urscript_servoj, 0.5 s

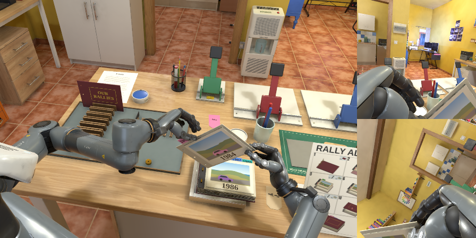R joints 26 41 7 77 141 -70 16, 611 -248 263, -28 91 30, 96 24 17, 0, tips 16 40 123, 24 56 124, 6 55 124, -13 42 57. L joints 63 39 -55 127 15 -81 118, 552 -84 307, 42 -64 -65, -91 -31 -28, 14, tips 16 -32 124, 25 -62 125, 6 -62 125, -13 -40 66. Torso joints 555. Base. Camera 12 -329 870, 66 37 -65, 50 -86 3
servoj([0.4504, 0.7144, 0.1208, 1.3475, 2.4641, -1.2160, 0.2862]) # right
rq_move(255) # right
set_thumb([0.016, 0.040, 0.123]) # right
set_index([0.024, 0.056, 0.124]) # right
set_middle([0.006, 0.055, 0.124]) # right
set_ring([-0.013, 0.042, 0.057]) # right
servoj([1.0921, 0.6822, -0.9580, 2.2125, 0.2562, -1.4131, 2.0545]) # left
rq_move(219) # left
set_thumb([0.016, -0.032, 0.124]) # left
set_index([0.025, -0.062, 0.125]) # left
set_middle([0.006, -0.062, 0.125]) # left
set_ring([-0.013, -0.040, 0.066]) # left
set_torso([0.555])
set_base([0.000, 0.000, 0.0000])

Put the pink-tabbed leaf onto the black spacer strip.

servoj([0.3796, 0.7922, 0.1181, 1.3922, 2.4589, -1.1588, 0.4252]) # right
set_thumb([0.022, 0.072, 0.107]) # right
set_index([0.023, 0.040, 0.117]) # right
set_middle([0.006, 0.040, 0.116]) # right
set_ring([-0.013, 0.041, 0.057]) # right
servoj([1.1563, 0.8069, -0.8886, 2.1810, 0.5912, -1.2151, 1.6475]) # left
rq_move(218) # left
set_ring([-0.013, -0.040, 0.067]) # left
set_base([0.000, 0.000, 0.0002])
